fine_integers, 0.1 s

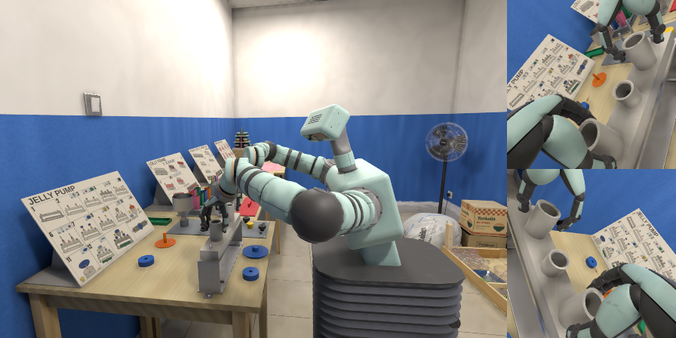R 516 74 159, 0 -1 -100, 91 42 0, 48, tips 13 9 105, 18 70 106, 3 69 105. L 516 230 157, 0 0 -100, -91 42 0, 47, tips 13 -9 104, 18 -70 105, 3 -69 106. Base. Camera 286 951 467, 15 -97 -18, -99 -15 -2
51570,7360,15887,16906,26434,-113,4770,1309,908,10455,1752,6968,10558,337,6907,10510,51562,22959,15737,16832,-26457,33,4749,1280,-928,10448,1755,-6956,10535,326,-6917,10551,0,0,0

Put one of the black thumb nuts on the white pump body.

51569,7389,16510,16906,26432,-112,4710,1317,880,10459,1743,6940,10557,329,6918,10503,51604,22963,16402,16832,-26459,34,4729,1285,-942,10451,1754,-6929,10534,330,-6933,10550,4,-4,-3
